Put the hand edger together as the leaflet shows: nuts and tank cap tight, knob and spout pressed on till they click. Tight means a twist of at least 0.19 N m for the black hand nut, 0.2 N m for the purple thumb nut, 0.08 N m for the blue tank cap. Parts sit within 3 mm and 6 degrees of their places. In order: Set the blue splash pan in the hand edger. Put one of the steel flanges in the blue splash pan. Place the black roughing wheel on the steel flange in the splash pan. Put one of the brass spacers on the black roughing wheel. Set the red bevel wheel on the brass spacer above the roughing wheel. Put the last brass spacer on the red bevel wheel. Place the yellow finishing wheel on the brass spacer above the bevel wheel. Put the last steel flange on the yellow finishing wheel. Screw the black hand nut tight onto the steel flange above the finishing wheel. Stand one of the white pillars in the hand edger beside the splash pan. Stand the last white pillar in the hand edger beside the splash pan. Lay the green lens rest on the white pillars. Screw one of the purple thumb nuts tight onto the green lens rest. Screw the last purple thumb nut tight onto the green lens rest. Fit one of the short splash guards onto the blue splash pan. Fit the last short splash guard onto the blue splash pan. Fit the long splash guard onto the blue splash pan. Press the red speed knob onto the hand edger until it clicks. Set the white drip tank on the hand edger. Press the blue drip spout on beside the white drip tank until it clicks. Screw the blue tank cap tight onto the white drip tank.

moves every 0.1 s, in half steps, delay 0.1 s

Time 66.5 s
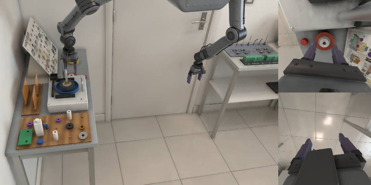C537 R631780663500600500587500550094e661655614 L414732594500600500400500503053e450608558

L503538501
L500536500
L500522500
hold
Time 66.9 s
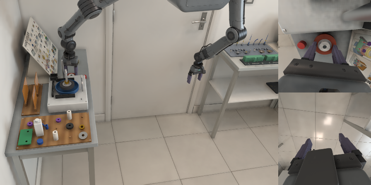C537 R631780663500600500587500550094e661655614 L414739594500600500400500503053e453615562

hold
L499500498500500500460
L500500500500500500460
L500500500500500500460
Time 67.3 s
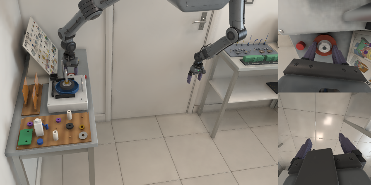C537 R631780663500600500587500550094e661655614 L414740594500600500400500503053e453616562

hold
L500500500500500500460
L500500500500500500464
hold
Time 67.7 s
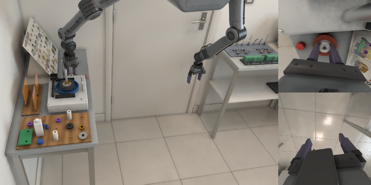C537 R631780663500600500587500550094e661655614 L414740594500600500400500503034e453616562

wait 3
L500476500
L500448500
L497416499
L499392498
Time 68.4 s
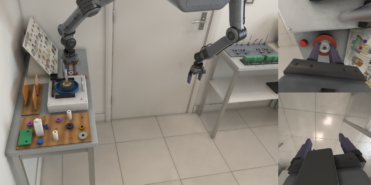C537 R631780663500600500587500550094e661655614 L414733594500600500400500503034e451611559

L497378499
L499374498
L503380485
L505390466
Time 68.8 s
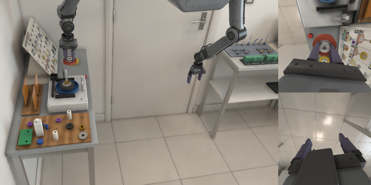C537 R631780663500600500587500550094e661655614 L414706593499600500400499503034e445585554

L508412437
L512434410
L514460389
L511480379
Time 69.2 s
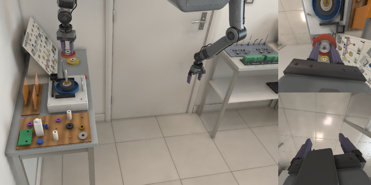C537 R631780663500600500587500550094e661655614 L416689577500600500400500503034e446554557

L513498378501502502500
L513506387
L510510411500500500500
L506508438
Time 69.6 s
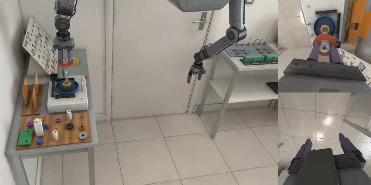C537 R631780663500600500587500550094e661655614 L419689552499600500400499503034e449548555

L504504469
hold
hold
hold
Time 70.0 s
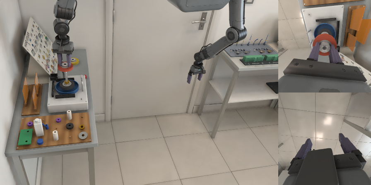C537 R631780663500600500587500550094e661655614 L420690546500600500400500503034e449549554

L498510501
L498520501499500498500
L498524501
L498526501
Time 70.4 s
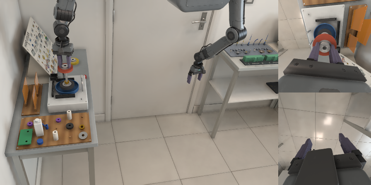C537 R631780663500600500587500550094e661655614 L420693546500600500400500503034e448552554

L500528500
L500534500
L500548500
L500562500
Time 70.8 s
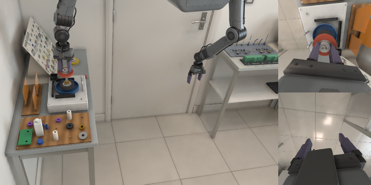C537 R631780663500600500587500550094e661655614 L419700546501600500400501503034e447558553

L500554500
L500538500
L497520499
L500510500500500500512
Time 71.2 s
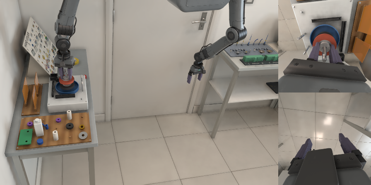C537 R631780663500600500587500550094e661655614 L420711546500600500400500503034e446569551

hold
hold
hold
hold
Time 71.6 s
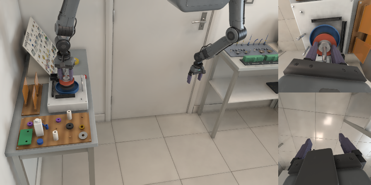C537 R631780663500600500587500550094e661655614 L420712546500600500400500503046e446571551

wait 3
L500476500
L500450500
L500426496
L505416488500500500494
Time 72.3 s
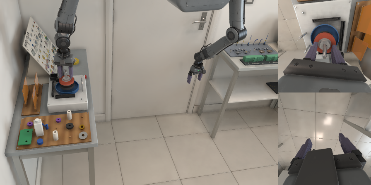C537 R631780663500600500587500550094e661655614 L419707546500600500400500503046e446565552

L514432470498500501500
L524464451496500500500
L539504428493500499500
L546534411493500499500
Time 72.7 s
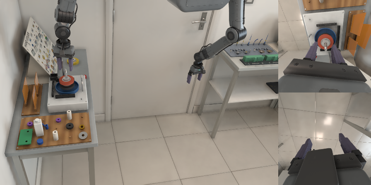C537 R630780663500600500587500550094e661655614 L422693540500600498400500503041e448552554

L546554403494500501500
L546564403492500502500
L547568405492500502500
L546570406492500502500
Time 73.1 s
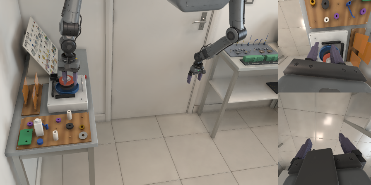C537 R631780663500600500587500550094e661655614 L433703519499600492400500503040e447563550

L546570406492498502500
L547568408492498502500
L545566409492500502500
L540564413492500502500
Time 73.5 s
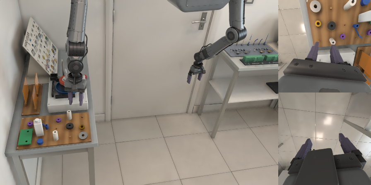C537 R631780663500600500587500550094e661655614 L443719498499599487400499502040e449584545

L534550432494500501500
L523532454496500500500
L509516477
hold
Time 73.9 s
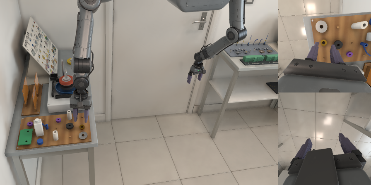C537 R631780663500600500587500550094e661655614 L451730483498598483400499503040e456601540

hold
hold
L500518500499500498500
L500534500499500494500
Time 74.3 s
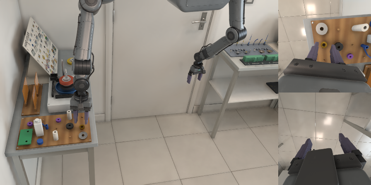C537 R631780663500600500587500550094e661655614 L451731482498598482400499503040e457601540

L503542501
L500538500
L500522500
hold
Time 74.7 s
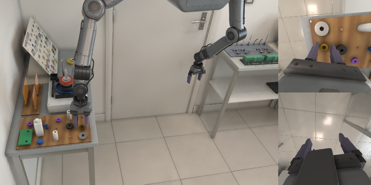C537 R631780663500600500587500550094e661655614 L451739482501598482400502503040e461609538

hold
L500500500500500500460
hold
hold
